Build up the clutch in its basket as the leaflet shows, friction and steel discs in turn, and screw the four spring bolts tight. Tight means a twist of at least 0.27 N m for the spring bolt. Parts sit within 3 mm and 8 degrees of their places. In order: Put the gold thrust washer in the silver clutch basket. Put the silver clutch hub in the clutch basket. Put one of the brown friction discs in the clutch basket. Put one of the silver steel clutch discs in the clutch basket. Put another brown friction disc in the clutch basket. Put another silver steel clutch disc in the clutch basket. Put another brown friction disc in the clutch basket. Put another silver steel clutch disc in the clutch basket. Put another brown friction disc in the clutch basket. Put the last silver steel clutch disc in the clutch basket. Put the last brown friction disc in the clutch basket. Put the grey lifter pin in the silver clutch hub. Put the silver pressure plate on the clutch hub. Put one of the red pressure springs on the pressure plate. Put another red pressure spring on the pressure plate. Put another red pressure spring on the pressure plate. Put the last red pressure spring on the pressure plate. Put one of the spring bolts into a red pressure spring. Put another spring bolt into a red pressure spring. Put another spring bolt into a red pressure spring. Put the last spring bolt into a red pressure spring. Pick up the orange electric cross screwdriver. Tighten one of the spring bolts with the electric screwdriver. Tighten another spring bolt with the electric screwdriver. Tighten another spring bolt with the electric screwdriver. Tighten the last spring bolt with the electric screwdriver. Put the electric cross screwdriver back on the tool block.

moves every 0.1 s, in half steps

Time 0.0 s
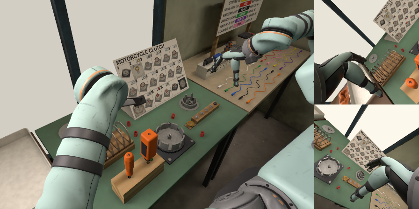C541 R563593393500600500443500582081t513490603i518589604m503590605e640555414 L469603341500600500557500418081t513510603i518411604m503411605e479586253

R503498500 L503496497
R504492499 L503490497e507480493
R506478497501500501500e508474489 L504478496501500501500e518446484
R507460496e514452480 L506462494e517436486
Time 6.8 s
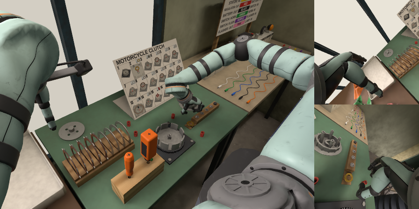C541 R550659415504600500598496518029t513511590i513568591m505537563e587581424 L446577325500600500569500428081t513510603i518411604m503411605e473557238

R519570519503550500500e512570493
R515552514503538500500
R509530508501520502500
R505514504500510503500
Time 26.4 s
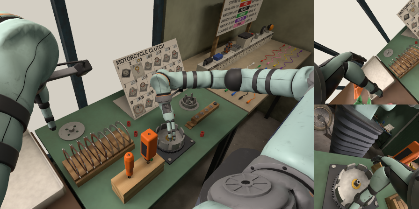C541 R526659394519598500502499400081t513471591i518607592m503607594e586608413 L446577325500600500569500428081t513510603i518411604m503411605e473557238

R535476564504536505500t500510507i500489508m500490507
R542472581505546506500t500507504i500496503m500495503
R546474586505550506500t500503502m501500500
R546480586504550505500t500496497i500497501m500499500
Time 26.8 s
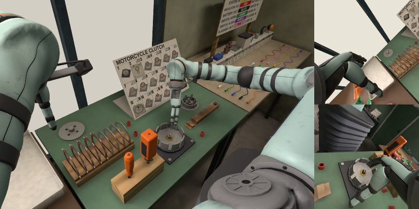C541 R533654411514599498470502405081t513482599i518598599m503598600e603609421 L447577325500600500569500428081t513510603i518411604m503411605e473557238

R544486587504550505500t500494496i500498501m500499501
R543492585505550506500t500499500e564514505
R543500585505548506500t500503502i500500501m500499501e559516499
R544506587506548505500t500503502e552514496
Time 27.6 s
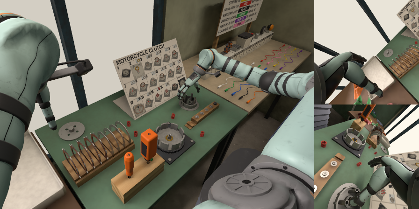C541 R552657450502600498411501453081t513482599i518594601m504596601e628615420 L447577325500600500569500428081t513510603i518411604m503411605e473557238

R529524556505534504500i500502499m500501500
R517514533504520502500
R508506514503510500500
R502500503
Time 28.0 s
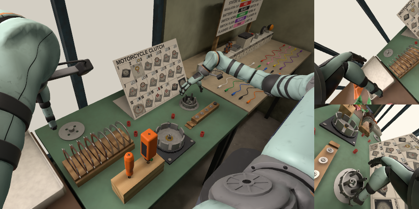C541 R556661459501600500404500470081t513483600i518596600m504597601e630617419 L447577325500600500569500428081t513510603i518411604m503411605e473557238

R500498500501500502500
hold
R502498499
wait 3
R500496497
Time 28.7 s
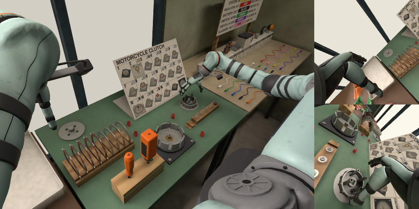C541 R556661459500600500404500471081t513483600i518596600m504597601e630617419 L447577325500600500569500428081t513510603i518411604m503411605e473557238

hold
hold
hold
R500518500
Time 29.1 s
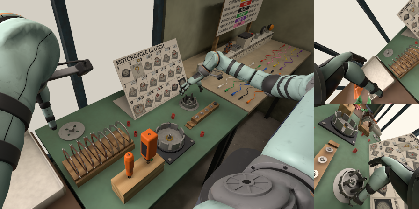C541 R556662459500600500404500470081t513483600i518596600m504597601e630617419 L447577325500600500569500428081t513510603i518411604m503411605e473557238

R501538502
R503538500
R502532499
R502528499
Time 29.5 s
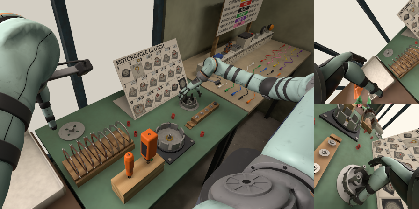C541 R556671459500600500404500470081t513483600i518596600m504597601e628620417 L447577325500600500569500428081t513510603i518411604m503411605e473557238

R502526499
R502520499
R502510499
R502502499
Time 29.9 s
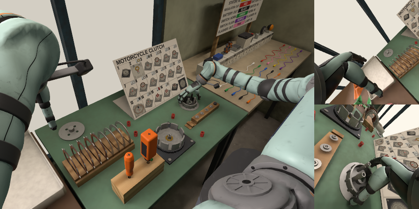C541 R556675459500600500404500470081t513483600i518596600m504597601e626621416 L447577325500600500569500428081t513510603i518411604m503411605e473557238

hold
hold
Rt500503502i500497502m500497502
Rt500508504i500492505m500491504
Rt500513505i500488505m500488504
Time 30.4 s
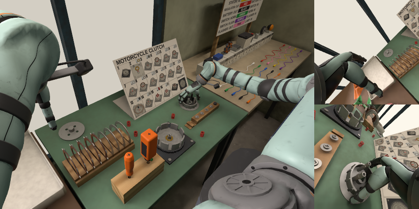C541 R556675459500600500404500470081t513487602i518592603m504592604e626621416 L447577325500600500569500428081t513510603i518411604m503411605e473557238

Rt500514503i500487503m500488502
Rt500511502i500490502m500494501
Rt500501500i500498501m500499500
Rt500503501i500496502m500497501
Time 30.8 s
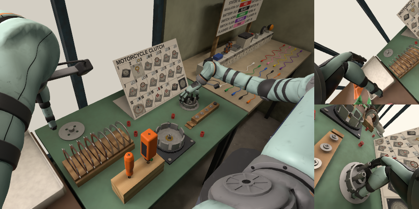C541 R556675460500600500404500471079t513494604i517584605m504586605e626621416 L447577325500600500569500428081t513510603i518411604m503411605e473557238

Rt500511502i500490502m500494500
Rt500518503i500486502m500492501
hold
R502498499t500522503i500485500m500490500
hold
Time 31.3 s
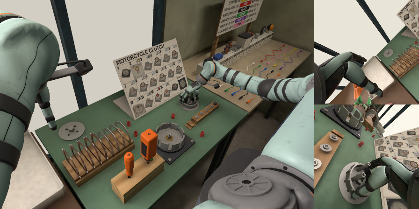C541 R556675459500600500404500471076t513494604i518581606m504584605e626621416 L447577325500600500569500428081t513510603i518411604m503411605e473557238

Ri500486500
R502496499
R502486499
R498472494500498500500
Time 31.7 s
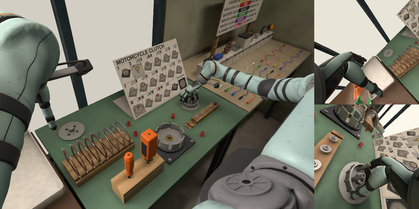C541 R556673459500600500405500470076t513493604i518580605m504584605e626621417 L447577325500600500569500428081t513510603i518411604m503411605e473557238

R480458473500484500500
R461448447500468500500
R449448431500458500500
R443452420498452501500e459488508
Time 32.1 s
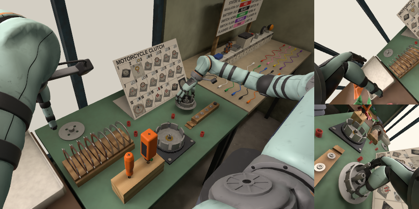C541 R547664447501600501415501447076t513493604i518580605m504584605e624618419 L447577325500600500569500428081t513510603i518411604m503411605e473557238

R447456415498448501500
R456460410498446501500
R465464409498444501500
R474468407498444501500
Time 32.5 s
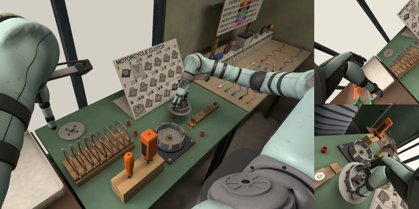C541 R537656428500600501444501417076t513493604i518580605m504584605e616615420 L447577325500600500569500428081t513510603i518411604m503411605e473557238

R476472403498446501500
R472476401499448498500
R467482398499450498500
R462488399498456501500
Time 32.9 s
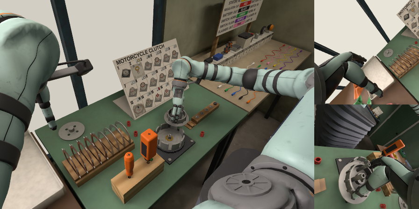C541 R530653406500600501479501402076t513493604i518580605m504584605e606612420 L447577325500600500569500428081t513510603i518411604m503411605e473557238

R463496403498462501500e437504475
R468506417500468500500
R483516450500482500500
R497522482
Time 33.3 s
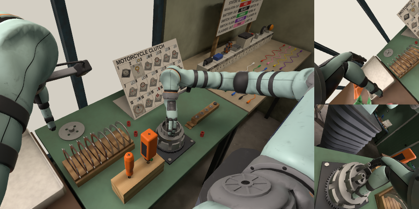C541 R524656391500600501498501400076t513493604i518580605m504584605e595613415 L446577324500600500569500428081t513510603i518411604m503411605e473556238

R503516498498500501500
R504504502
hold
R503498500
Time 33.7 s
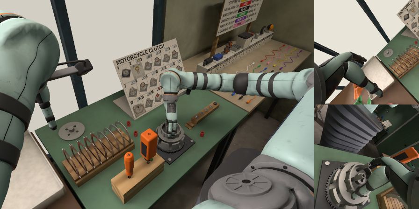C541 R525658392500600500498500400076t513493604i518580605m504584605e595614414 L447577325500600500569500428081t513510603i518411604m503411605e473557238

hold
hold
hold
Rt502523503i499487501
hold
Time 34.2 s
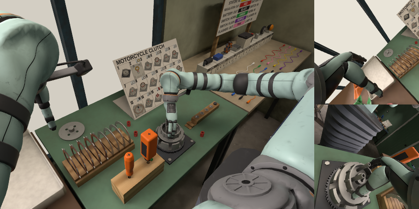C541 R525658392500600500498500400076t513493604i518580605m504584605e595614414 L446577325500600500569500428081t513510603i518411604m503411605e473557238

hold
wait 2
Rt499522503
hold
hold
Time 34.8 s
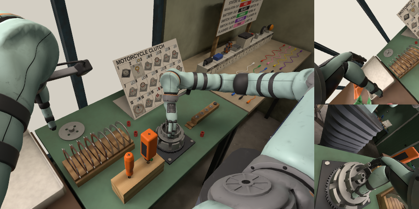C541 R525658392500600500498500400076t514494605i517581605m503584605e595614414 L446577325500600500569500428081t513510603i518411604m503411605e473557238

R504498502502498503500
R504500502505498506500
R503504500
R503508500
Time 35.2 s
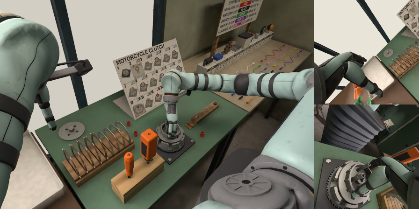C541 R525659392497600502499502400076t514494605i517581605m503584605e596615415 L447577325500600500569500428081t513510603i518411604m503411605e473557238

R503510500
R502510499
R502510499
R504510499t498523503
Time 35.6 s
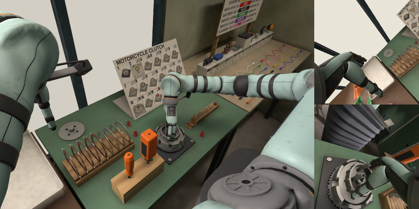C541 R525663392497600502499502400076t514494605i517581605m503584605e595616414 L446577325500600500569500428081t513510603i518411604m503411605e473557238

R504512499
R503512500
R502508499
R502506499
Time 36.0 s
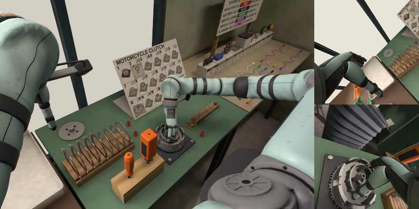C541 R525666392497600502499502400076t512494604i517581605m503584605e595617413 L446577325500600500569500428081t513510603i518411604m503411605e473557238

hold
Rt501522503
hold
R504496499
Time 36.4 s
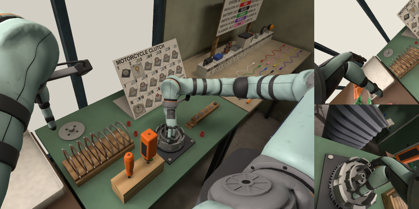C541 R525666392497600502499502400076t512494605i517581605m503584605e595617413 L446577325500600500569500428081t513510603i518411604m503411605e473557238

Rt500517503i500490501m500493501
Rt500505501i500497500m500498500
Rt500499500i500501500m500501500
Rt500499500i500501500m500501500
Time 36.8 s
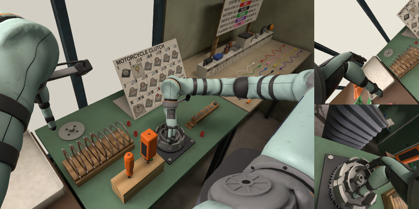C541 R525666392497600502499502400076t512494605i517581605m503584605e595617413 L446577325500600500569500428081t513510603i518411604m503411605e473557238

R503498500t500497499i500503500m500503500
Rt500497499i500503500m500503500
Rt500497499i500503500m500504500
Rt500499500
Rm500504500
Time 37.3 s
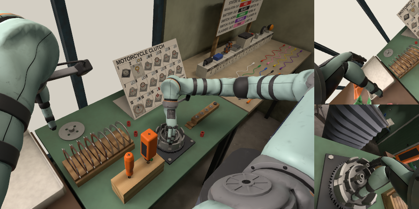C541 R525666392497600502499502400081t512491604i518586605m503587606e595617413 L446577325500600500569500428081t513510603i518411604m503411605e473557238

hold
Rm500504499
hold
Rm500505499
Rm500505499
hold
Rm500505499
Rm500506499
Rm500506498
hold
Rm500506498
hold
Rm500506499 Li501500500m501500500
Rm500507499 Li502500500
Lm502500500
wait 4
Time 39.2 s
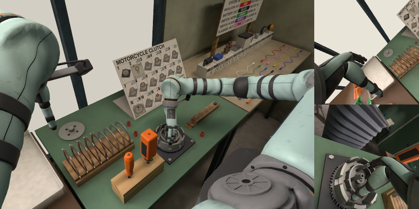C541 R525666393497600502498502400081t512491604i518586605m504589605e596617413 L447577325500600500569500428081t513510603i520411604m506411605e473556238

R502484496 L506514511500512500500t500496501i500507501m500504500
R502468496m499507498 L508536524500526500500t500491501i500513501m500510500
R503454500 L509554536500538500500t500489501i500514501m500512500
R506444508500504500500t500499500i500502500m499501500 L512566546500546500500t500487500i500511500m500512500
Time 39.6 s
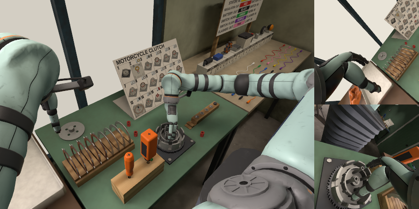C541 R525659392497600502498502400081t512491604i518586605m503595604e596615414 L448587331500600499551499414066t513501605i520424606m505421605e471562240

R519438526498516501500i500503499m500496501 L511570552501550502500t500489500i500511500m500512500
R535438544497528500500m501494502e548494524 L512572553501552502500t500488500i500511500m500512500
R546446558497538500500e560498520 L516570553500552500500t500487500i500511500m500512500
R549460566499542498500e565500517 L515570551500552500500t500488500i500512500m500512500
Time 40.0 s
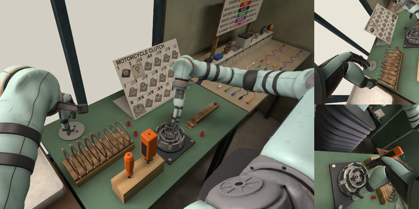C541 R532647403497600502475501403081t512490604i518588604m504590605e606613419 L450603343500600500513500401038t513487605i520437606m505435605e466576249

R551480569498544497500m500499500 L512570550501550502500t500490500i500506500m500512500
R551502569496544498500 L511572549501550502500t500491500i500506500m500505500
R551520569499544498500 L511572549500550500500t500497500i500504500m500505500
R548532564499542498500 L512572550500550500500t500496500
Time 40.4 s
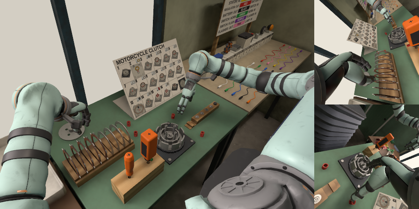C541 R543649418499600501444500417081t512490604i518588604m504589605e621615421 L452621354501600500474500403021t513478605i520445606m505444605e464591263

R535526544499530498500 L512570550501552502500t500494499i500504499m500505499
R521516525499516498500 L512570550501552502500t500498500i500501500m500501500
R511508512500508500500 L511572549501550502500
L509568546501548502500t500501500i500499500
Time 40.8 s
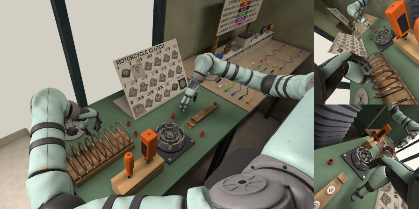C541 R547652424500600500434500425081t512490604i518588604m504589605e628618419 L454638366501600500439501421017t513475605i520446606m505446605e466601281

L507546532501534502500
L506524518501520502500
R503496498 L505510506500510503500
L503502500500504503500
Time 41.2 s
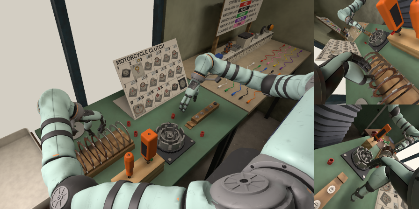C541 R547652424500600500434500425081t512490604i518588604m504589605e628618419 L455643370501600500428500431017t513475604i520446605m505446605e469603292

hold
hold
L500498500
hold
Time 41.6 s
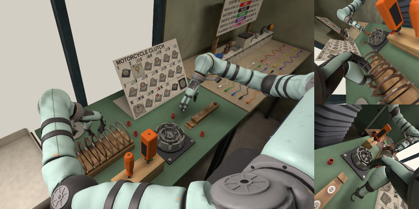C541 R547652424500600500434500425081t512490604i518588604m504589605e628618419 L455644370500600500428500431017t513475604i520446605m505446605e469603292

hold
L503496498
hold
R500498497
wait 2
R500496497
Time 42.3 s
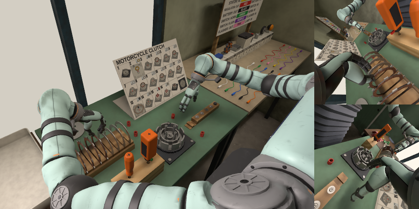C541 R547652424500600500434500425081t512490604i518588604m504589605e628618419 L455644370500600500428500431017t513475604i520446605m505446605e469603292

hold
hold
L502508499
L503520498
L504524499
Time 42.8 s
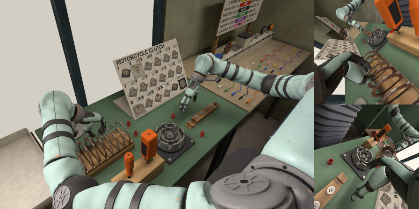C541 R547652424500600500434500425081t512490604i518588604m504589605e628618419 L455646370500600500428500431017t513475604i520446605m505446605e470604292

L502522499
L500516497
L502510499
hold
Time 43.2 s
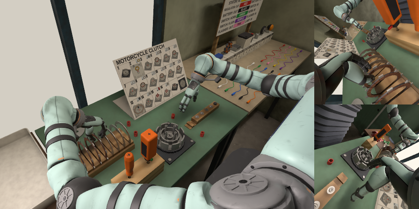C541 R547652424500600500434500425081t512490604i518588604m504589605e628618419 L455651370500600500428500431017t513475604i520446605m505446605e471606293

hold
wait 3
L502494496
hold
L503496498
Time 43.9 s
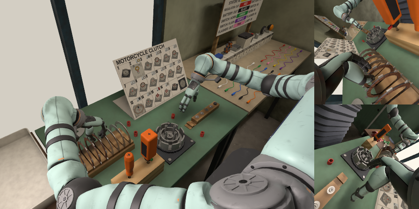C541 R547652424500600500434500425081t512490604i518588604m504589605e628618419 L455650370500600500428500431017t513475604i520446605m505446605e471606292

hold
hold
Lt500498500i500502500m500503500
Lt500496500i500505500m500505500
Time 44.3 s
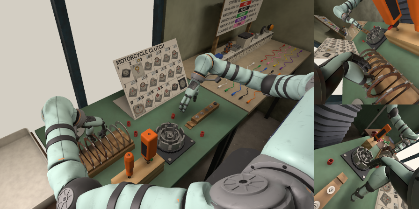C541 R547652424500600500434500425081t512490604i518588604m504589605e628618419 L455650370500600500428500431017t513475604i520446605m505446605e471606292

Lt500496500m500505500
Lt500496500i500505500m500506500
Lt500496500i500505500m500506500
Lt500496500i500505500m500506500
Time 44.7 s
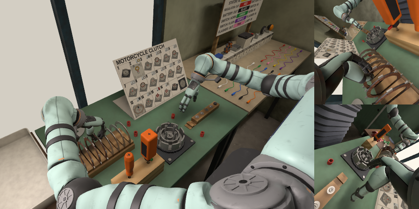C541 R547652424500600500434500425081t512490604i518588604m504589605e628618419 L455650370500600500428500431005t513471604i520452605m506453606e471606292

Lt500496500i500505500m500505500
Lt500496500i500505500
Lt500497499i500502499m500502498
Lt501490496i499504497m499505496
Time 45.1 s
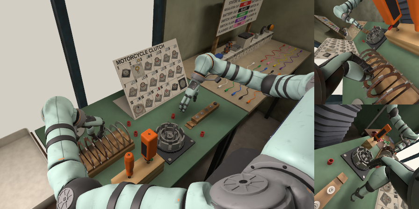C541 R547652424500600500434500425081t512490604i518588604m504589605e628618419 L455650370500600500428500431000t513469605i520456606m506456606e471606292

Lt502484493i498506496m499507495
hold
L503494498
L503484498i498507498m499508497
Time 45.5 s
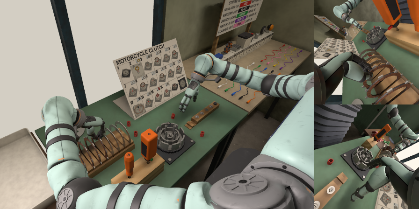C541 R547652424500600500434500425081t512490604i518588604m504589605e628618419 L455650370500600500428500431000t513467604i520456605m506456605e471606292

L500472497
L500460497m499508496
L502454499
L502468499
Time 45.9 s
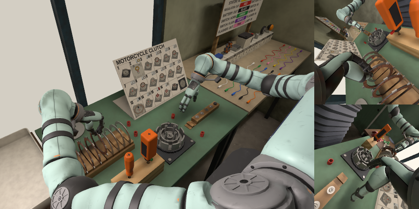C541 R547652424500600500434500425081t512490604i518588604m504589605e628618419 L455643370500600500428500431000t513467604i519456605m505457605e469603292

hold
hold
hold
L501474502501506504500
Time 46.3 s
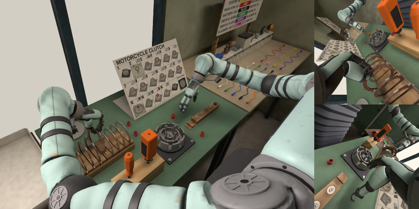C541 R547652424500600500434500425081t512490604i518588604m504589605e628618419 L455642370500600500428500431000t513467604i519456605m505457605e469602292

L502446509503512510500
L505422516505522516500
L508406521504530522500
L527412523504536529500
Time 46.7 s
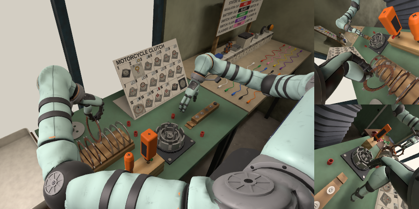C541 R547652424500600500434500425081t512490604i518588604m504589605e628618419 L455626374488599504418492443000t513467604i519456605m505457605e467594296

L549430519505540531500
L570458510507542532500t500486495m500506497
L585482504507542532500
L590494503508540531500
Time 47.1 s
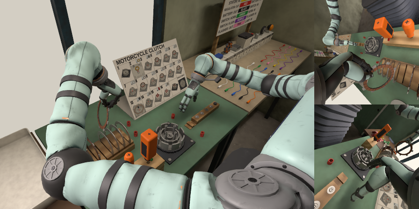C541 R547652424500600500434500425081t512490604i518588604m504589605e628618419 L469616378466593515409472470000t513467604i519456605m506457605e467590298

L591498502507540530500
L591500502505542531500
L590500503507542532500e514512529
L588500502508542531500e517512533
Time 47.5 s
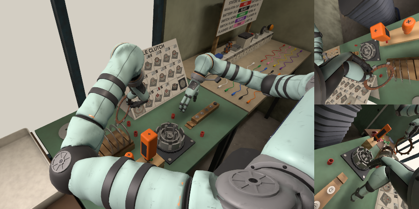C541 R547652424500600500434500425081t512490604i518588604m504589605e628618419 L486616379453583531412452494000t513467604i519456605m506457605e469592302

L587500500507542530500e519506536
L587500500505540531500e521502542
L587500500507540532500
L587500500507542532500
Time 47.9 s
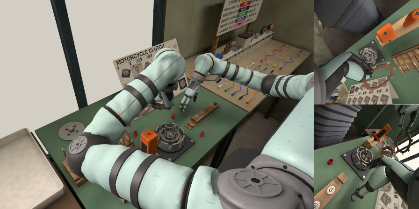C541 R547653424500600500434500425081t512490604i518588604m504589605e628618419 L507616381447565554432429519000t513467604i519456605m506457605e473592311

L586502501505542531500
L580518501505542531500
L570536498508540531500e539538533
L551562495509538528500
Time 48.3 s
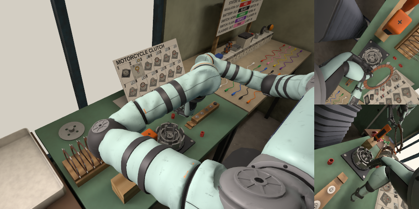C541 R547652424500600500434500425081t512490604i518588604m504589605e628618419 L525620383453549573460414532000t513467604i519456605m506457605e481594321

L530588490507536527500
L512600489506532525500
L502600489505526521500
L497588490503516515500
